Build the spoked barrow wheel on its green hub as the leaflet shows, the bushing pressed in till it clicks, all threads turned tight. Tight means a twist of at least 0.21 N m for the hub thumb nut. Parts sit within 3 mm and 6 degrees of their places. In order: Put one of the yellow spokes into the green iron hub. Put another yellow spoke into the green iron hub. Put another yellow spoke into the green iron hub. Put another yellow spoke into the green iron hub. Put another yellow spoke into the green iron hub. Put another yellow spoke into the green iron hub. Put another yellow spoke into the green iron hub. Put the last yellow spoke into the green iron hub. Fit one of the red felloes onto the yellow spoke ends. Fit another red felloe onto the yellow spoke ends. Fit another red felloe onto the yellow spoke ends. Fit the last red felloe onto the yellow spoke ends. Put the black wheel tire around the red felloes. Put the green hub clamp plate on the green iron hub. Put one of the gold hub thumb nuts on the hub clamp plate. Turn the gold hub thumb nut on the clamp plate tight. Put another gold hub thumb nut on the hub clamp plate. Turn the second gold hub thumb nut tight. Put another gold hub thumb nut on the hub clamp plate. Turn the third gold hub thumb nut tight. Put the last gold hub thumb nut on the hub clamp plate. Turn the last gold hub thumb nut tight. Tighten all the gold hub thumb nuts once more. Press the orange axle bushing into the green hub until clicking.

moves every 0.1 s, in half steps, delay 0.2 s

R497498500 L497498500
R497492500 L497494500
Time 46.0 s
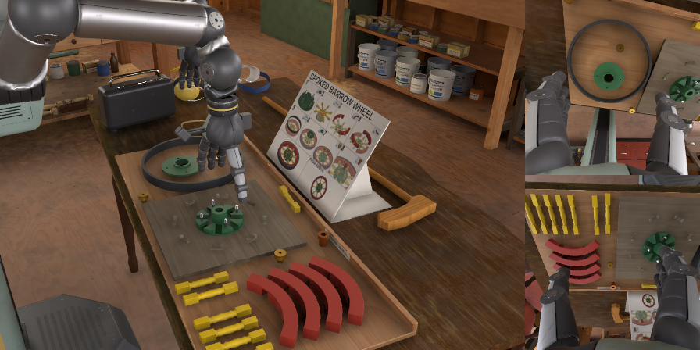C530 R482642496499600500451499587126t500425645i523574647m500574647r477574647e416549463 L453644622500600500548500412126t500576645i523426647m500426647r477426647e385553652

R497480500e505482503 L497480500e502484497
R497464500e503466502 L496464502e504466498
R494452501e503456502 L496452502e502458497
R494444501e501454506 L494446501e502456494
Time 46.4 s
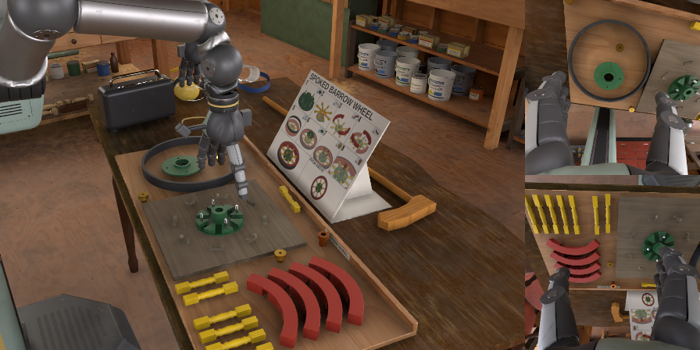C530 R482637496499600501451499587126t500425645i523574647m500574647r477574647e416545463 L454639622500600500548500412126t500576645i523426647m500426647r477426647e385549652

R497448500e504456505 L497450500e502458494
R497454500e505458503 L497456500e503460495
R497460500e505460503 L497460500e503462495
R497464500e506462502 L497464500e505464496
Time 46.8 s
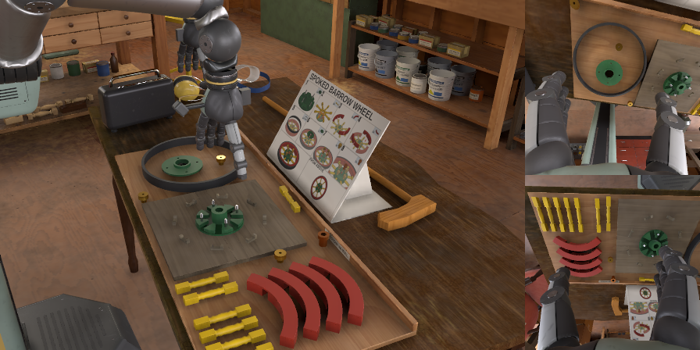C530 R482627496499600501451499587126t500425645i523574647m500574647r477574647e416535463 L453629622500600500548500412126t500576645i523426647m500426647r477426647e385540652

R496476502e507472500 L496476502e506474499
hold
R497498500
hold
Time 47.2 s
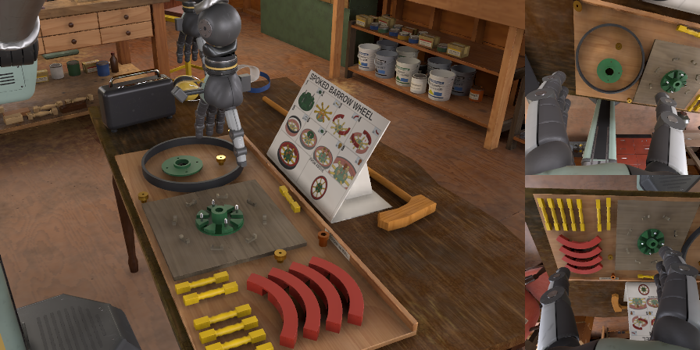C530 R482622496499600501451499587126t500425645i523574647m500574647r477574647e416529463 L453624622500600500548500412126t500576645i523426647m500426647r477426647e385534652

hold
L496498499
B501498500
B503491498
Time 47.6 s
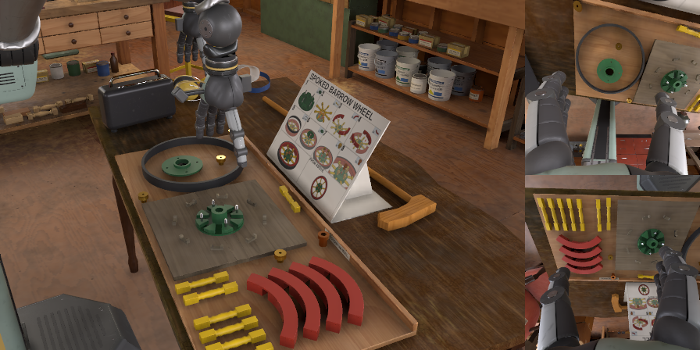C530 R482622496499600501451499587126t500425645i523574647m500574647r477574647e416530463 L453624622500600500548500412126t500576645i523426647m500426647r477426647e385534652

B507481496
B511471494
B514462493
B516454491
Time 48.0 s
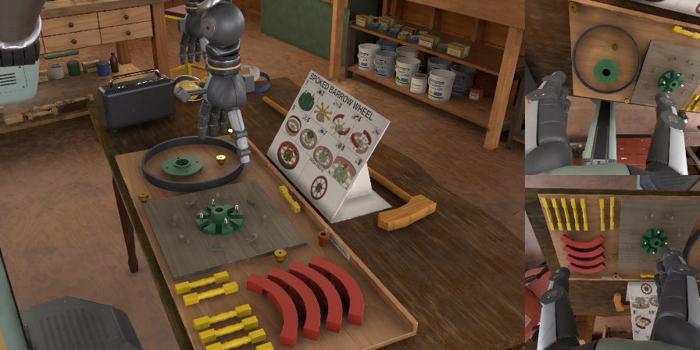C530 R486621490500600500452500588126t500425645i523574647m500574647r477574647e421530457 L459624616500600500547500412126t500576645i523426647m500426647r477426647e392534646

L501498496 B518449490
B519446489
B520443489
B520444489
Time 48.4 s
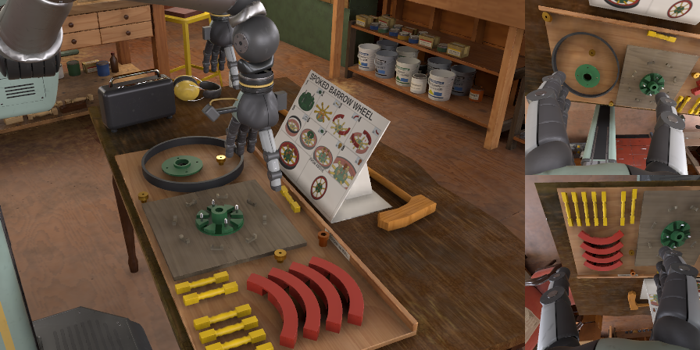C530 R502622469499600501454499589126t500425645i523574647m500574647r477574647e435530438 L479624596500600500544500410126t500576645i523426647m500426647r477426647e412534629

B520445489
B518450490
B517454491
B514462493
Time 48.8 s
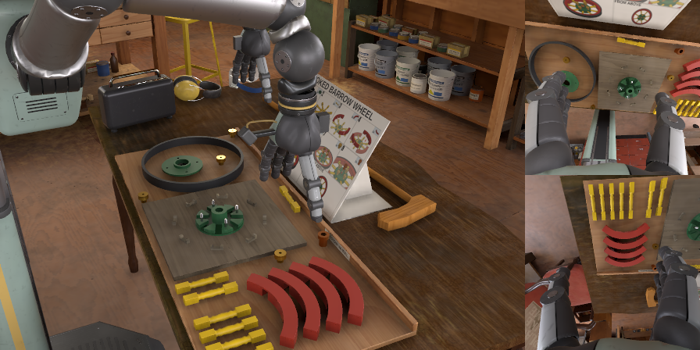C530 R518622446499600501457499590126t500425645i523574647m500574647r477574647e450530418 L499624574500600500541500409126t500576645i523426647m500426647r477426647e433534609

B511469494
B507478496
B504489498
hold
